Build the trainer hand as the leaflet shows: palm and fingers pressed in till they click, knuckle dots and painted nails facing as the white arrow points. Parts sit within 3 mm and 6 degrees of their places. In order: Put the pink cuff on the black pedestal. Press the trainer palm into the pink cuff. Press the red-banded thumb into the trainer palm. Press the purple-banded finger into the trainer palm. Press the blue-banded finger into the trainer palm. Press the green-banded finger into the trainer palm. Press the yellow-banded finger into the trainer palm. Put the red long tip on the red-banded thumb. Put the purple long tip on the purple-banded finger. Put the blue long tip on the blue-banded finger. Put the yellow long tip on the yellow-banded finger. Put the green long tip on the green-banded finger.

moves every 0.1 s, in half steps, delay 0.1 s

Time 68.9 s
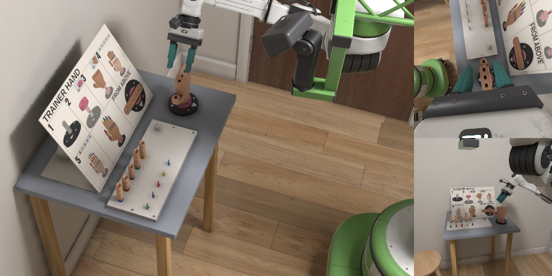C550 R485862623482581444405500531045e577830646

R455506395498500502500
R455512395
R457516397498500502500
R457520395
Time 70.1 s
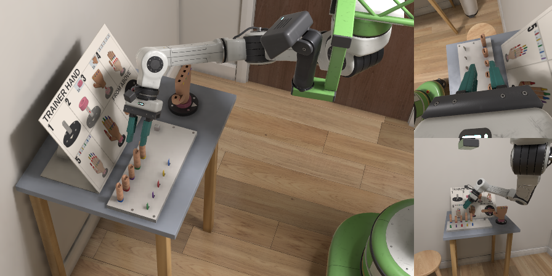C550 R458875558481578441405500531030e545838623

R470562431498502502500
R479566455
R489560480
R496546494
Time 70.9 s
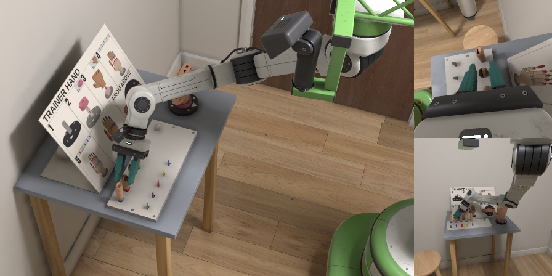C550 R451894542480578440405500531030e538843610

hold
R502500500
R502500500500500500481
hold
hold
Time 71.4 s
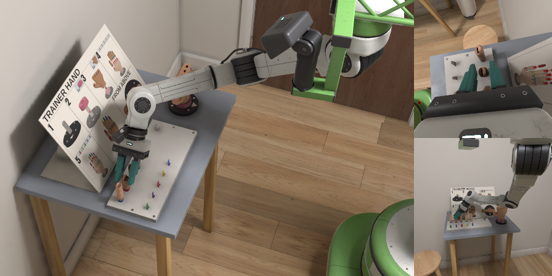C550 R451895542480578440405500532030e539843610

hold
hold
hold
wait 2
R500492500
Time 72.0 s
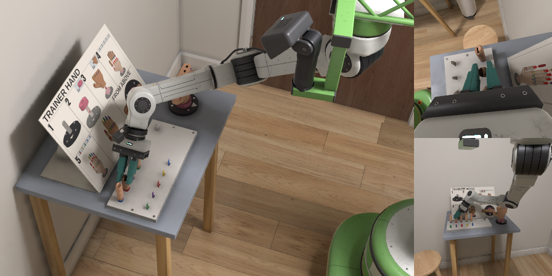C550 R451895543480578440405500532019e539843610

R500484500
R500468500
R502452502
R506428512
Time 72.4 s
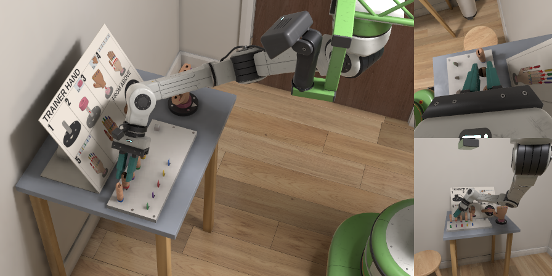C550 R451890543480578440405500532019e538842611

R511410524e503474534
R519406541e511474540
R524412555
R530424567
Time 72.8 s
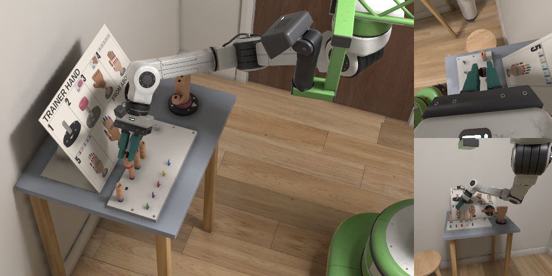C550 R454872549480578440405499532019e539837618

R536432575
R540444583
R541452589
R541462593
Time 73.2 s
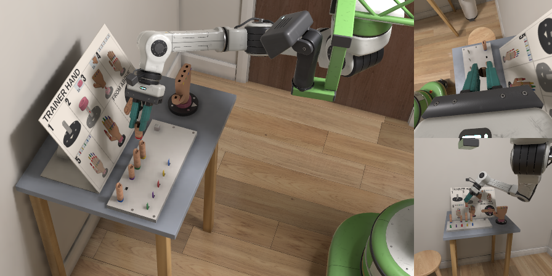C550 R461859565479578440405499532019e547833629

R543470595
R543478597
R545488597
R545496597e553504526
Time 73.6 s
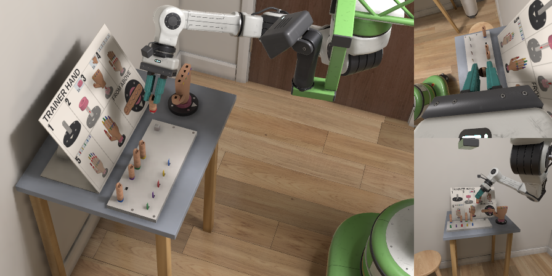C550 R470853585480577440405500532019e558831638

R545506597
R543518595
R541530591
R534546573
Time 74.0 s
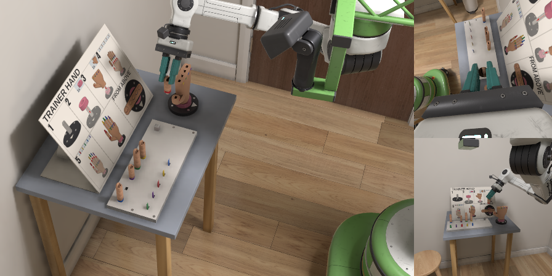C550 R480855606480577440405500532019e570832643

R524556551
R513552526
R504540510
R500528500
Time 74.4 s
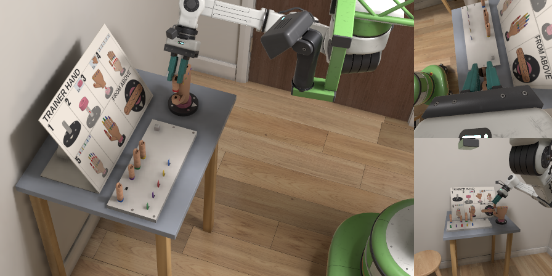C550 R484866615480577440405500532019e576835643

R500518498
hold
hold
hold
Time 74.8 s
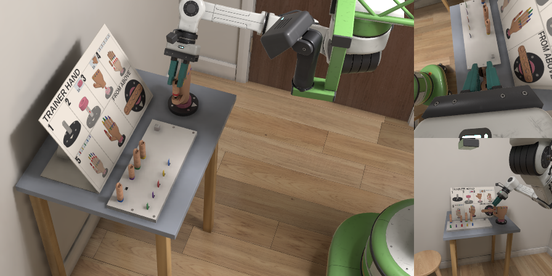C550 R484869615480578440405500532019e577837642

hold
R500506500
R500512500
R500516500
R500514500
hold
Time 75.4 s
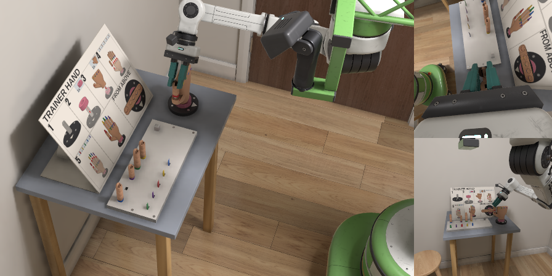C550 R484871615480578440405500532019e577837642

hold
hold
hold
R500506500
R500514500
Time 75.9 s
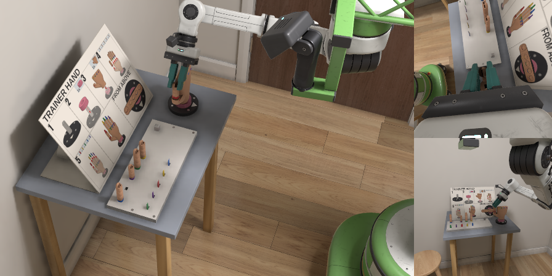C550 R484872615480578440405500532019e577838641

R500516498
R500516500
R500518498
hold
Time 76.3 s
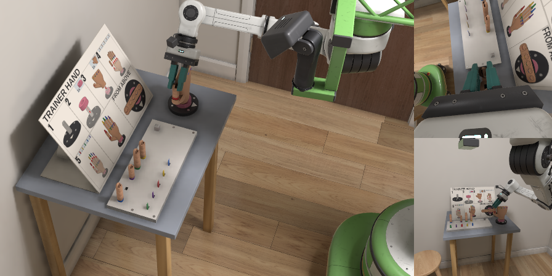C550 R484874615480577440405500531019e577838641

R500516498
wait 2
R500506498
R500496498
hold
R500494498
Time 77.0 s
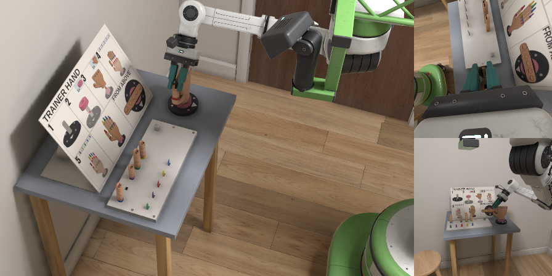C550 R484874615480578440405500532019e577838641

hold
hold
R500496500500498500511
R500498500
R500500500500500500500
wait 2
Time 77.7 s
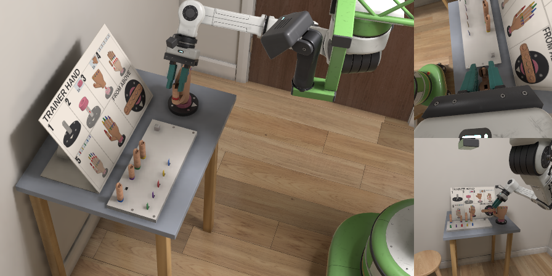C550 R484874615480578440405500531030e577838641

hold
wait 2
R502492500
R500482498
R500464498
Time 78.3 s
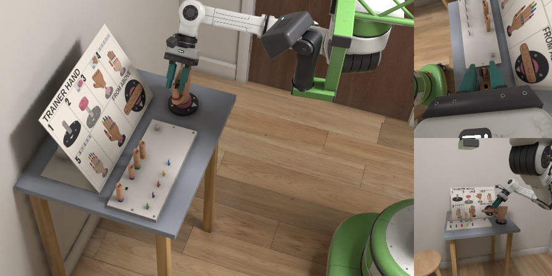C550 R484873615480578440405500531030e577838641

R496452492
R485452470
R472462441
R462480417e456502483
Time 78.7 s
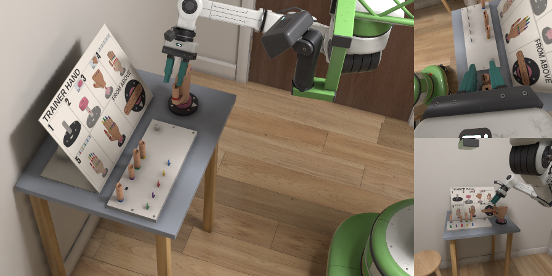C550 R482864611480578440405500531030e575835643

R455498405e449510474
R451514398500500500500e445512470
R453520399e445510466
R453526399502500500500e445510462
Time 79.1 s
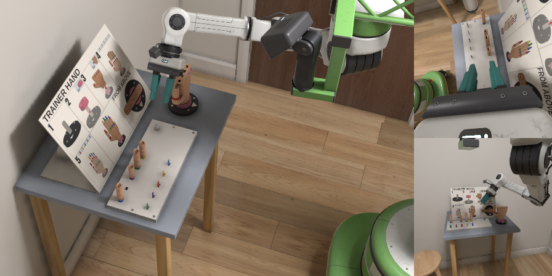C550 R472864591481578440405500531030e565836638

R453532401
R455538403
R457542405
R457552409
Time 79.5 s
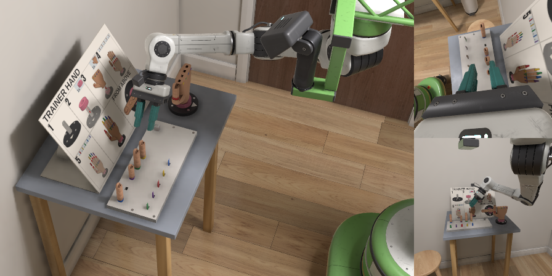C550 R463871570481578441405500531030e553837630

R461560415
R468568435
R479574457
R491564480
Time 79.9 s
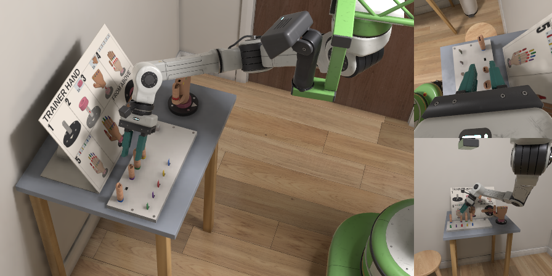C550 R455884554481578441405500531030e543840619

R496548494502500500500
R500530502
R500520502
hold
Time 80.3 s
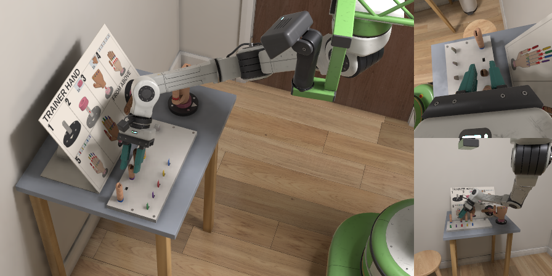C550 R454894552482579441405500530030e543843615

R500502500
hold
hold
R500500500500500500478
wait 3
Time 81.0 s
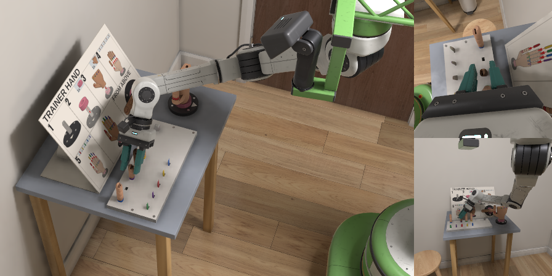C550 R454895552481579441405500531027e543844614

hold
hold
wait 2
R502492500
R502482500
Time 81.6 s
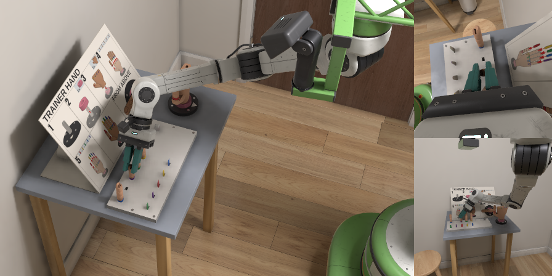C550 R454894552481579441405500531015e543844614

R500466502
R500450502
R502424504
R506404508
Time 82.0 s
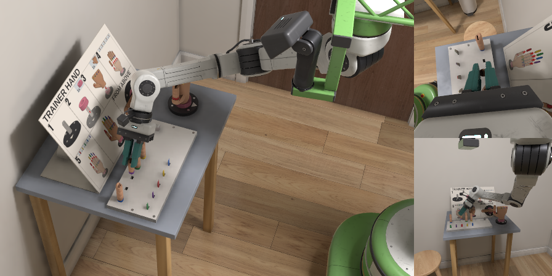C550 R454886553481579442405500531015e542841617

R507394518e497466530
R511396528
R519400541
R524406551
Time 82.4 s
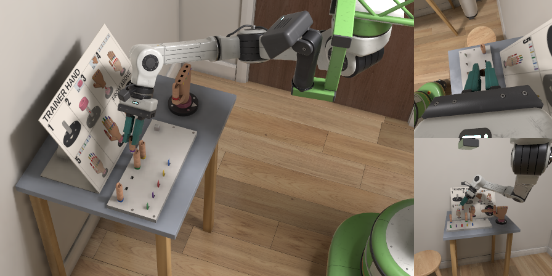C550 R457862559481579442405500531015e542832625

R528418563
R532428575
R537442585
R539454589
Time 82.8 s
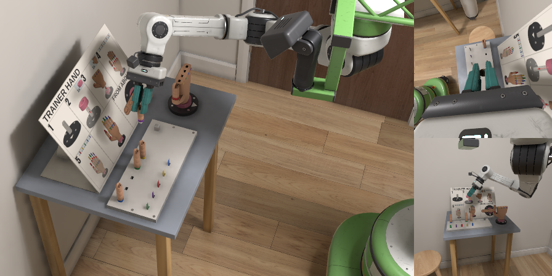C550 R463848572481579442405500531015e546827633

R541466593500500500500
R543474597
R545482599
R543490599
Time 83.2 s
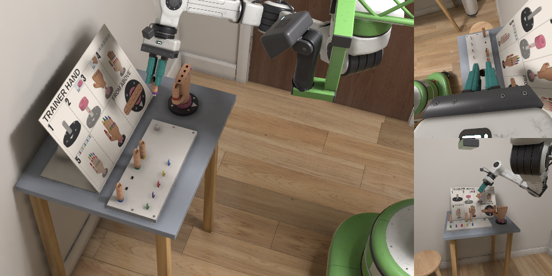C550 R471841591481579442405500531015e557824641

R543498601e551502522
R543504601
R543510599
R543516599
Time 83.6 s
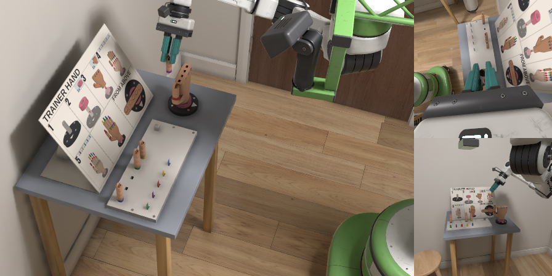C550 R480841613481579441405500531015e568824647

R543526597
R541534593
R534546577
R526552557
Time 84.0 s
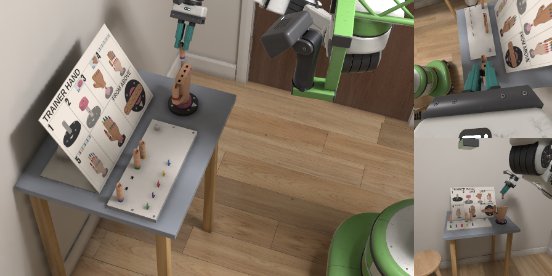C550 R489847633481579441405500531015e577824650

R515550530
R506540512
R500528502
R500518500
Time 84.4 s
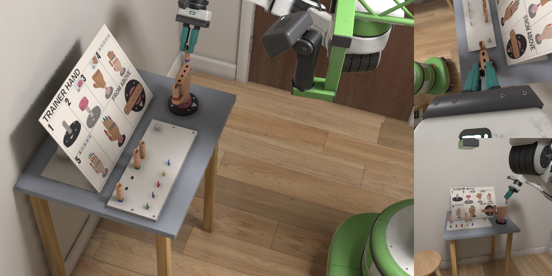C550 R492857638481579441405500531015e580826649

hold
hold
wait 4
R498498498
hold
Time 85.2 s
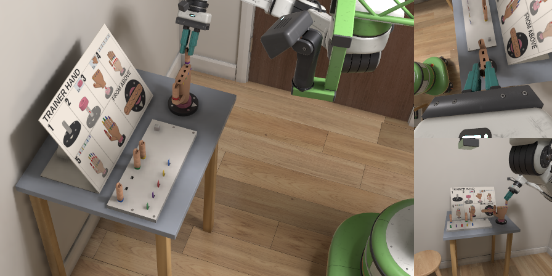C550 R492858638481579442405500531015e580827648

R500498500
hold
hold
R500506500
R500514500
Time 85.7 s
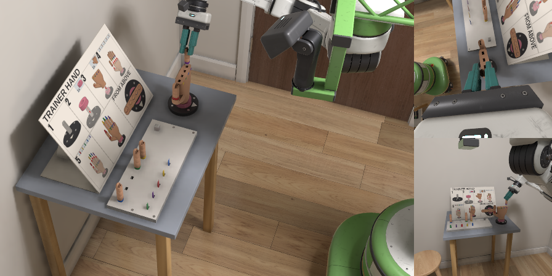C550 R492858638481579442405500531015e580827649

R500516500
R500514500
R500510500
hold
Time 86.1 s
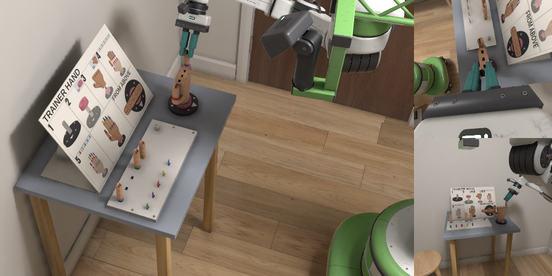C550 R492861638481579442405500531015e580828648

hold
hold
R502506500
R502512500
R500514500
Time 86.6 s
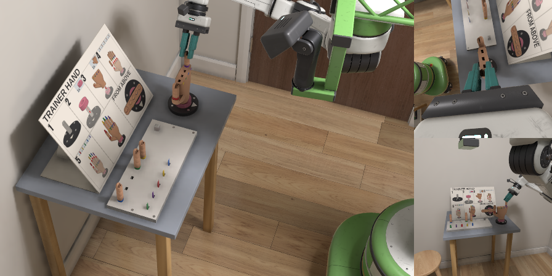C550 R492862638481579442405500531015e580829648

R500516500
R500518500
hold
hold
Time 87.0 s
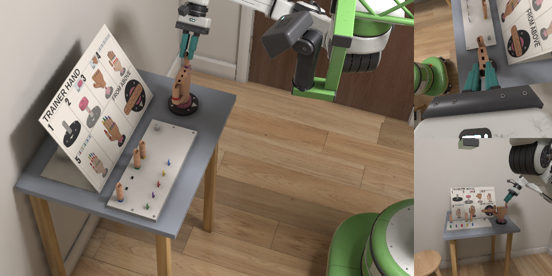C550 R492863639481578441405500531015e580829647

R500506498
R500496498
R502494498
hold
hold
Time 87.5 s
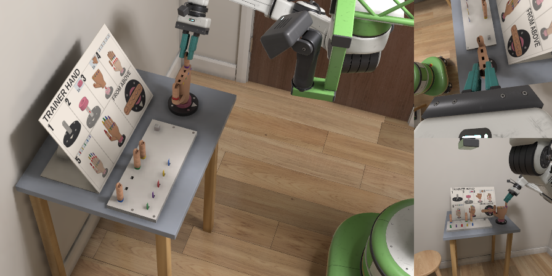C550 R491863639481579442405500531015e580829648

R502496500500500500515
R502498500
hold
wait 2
R500500500
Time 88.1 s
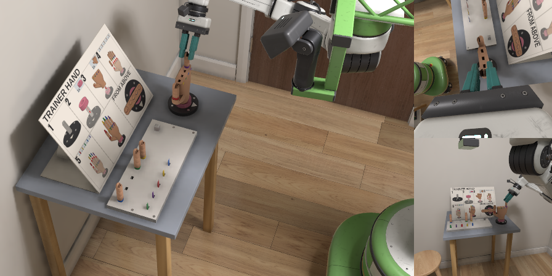C550 R492863638481579441405500531024e580829648

hold
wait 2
R500492500
R500482500
R500468498
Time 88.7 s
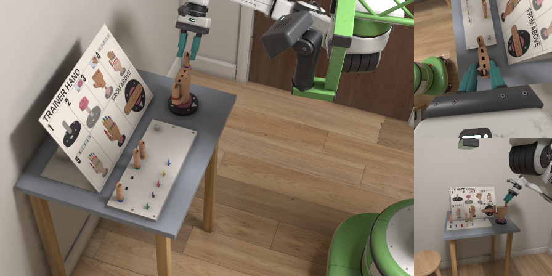C550 R492863638481579441405500531030e580829648

R498456492
R487456470
R476464441
R464480417
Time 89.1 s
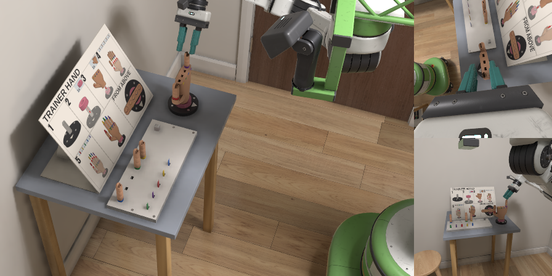C550 R491855636481579442405500531030e580826649

R461492403498500500500e467520481
R457504397e463528475
R457510397
R457514397
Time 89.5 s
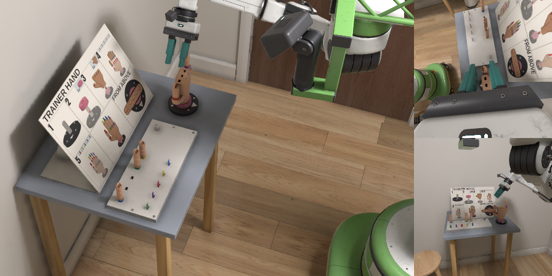C550 R483853617481579441405500531030e573829646

R459518397498500502500
R459520397
R459522399
R457522399
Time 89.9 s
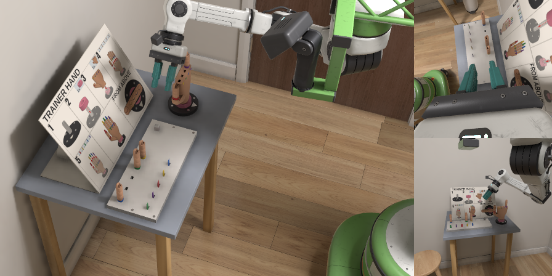C550 R474856595481578441405500531030e564833640

R459524399
R459526399498500502500
R459528401
R459530401
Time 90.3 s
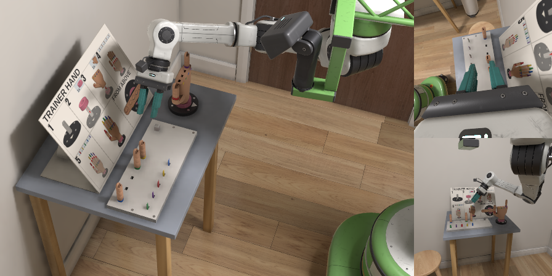C550 R465861574481578440405500531030e553835632

R461532401
R461536403498502500500e452512443
R459540405e454514437
R461546407
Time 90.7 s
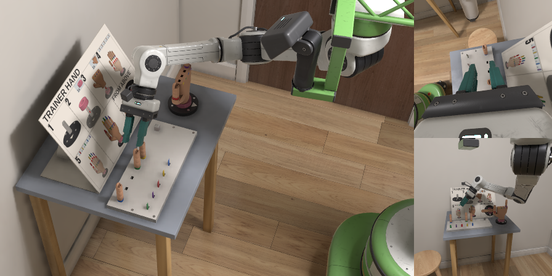C550 R456868553481577439405500531030e542836622

R465552413500500502500
R472560433
R481562457
R491556482
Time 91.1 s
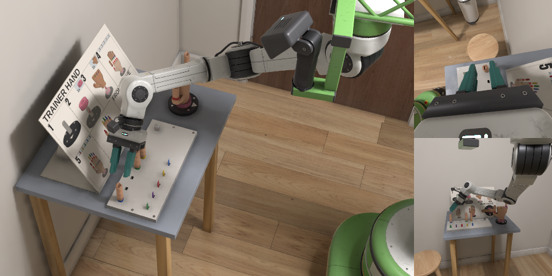C550 R449879535481577439405500531030e534838609

R496544496
R500530500
R500516502
hold
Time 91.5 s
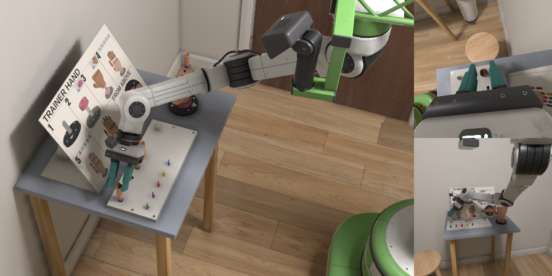C550 R448889532480577439405500531030e533841604

R500502500
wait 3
R500498500500500500479
hold
hold
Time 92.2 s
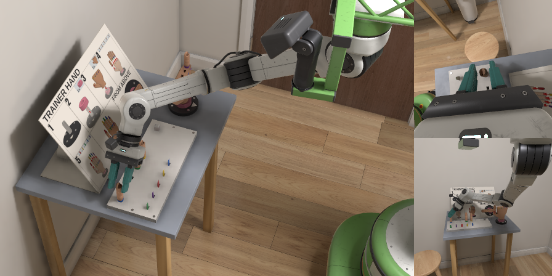C550 R448890532480577439405500531030e534842604

hold
hold
hold
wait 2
R500492500
